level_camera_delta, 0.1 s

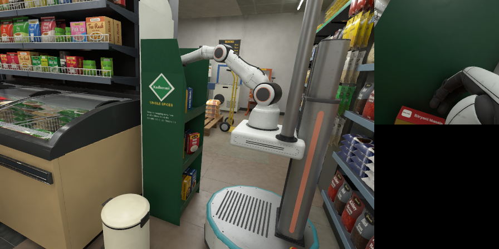R -155 120 1236, 0 88 -48, -61 -38 -70, 54, tips 22 29 177, 33 104 178, 9 104 178, -14 57 94, -30 55 85. Camera 1093, 1 28 96, 100 -5 0

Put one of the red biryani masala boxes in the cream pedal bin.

R500510496500500500501t500500500i500499500m500501500r500500501l501500500
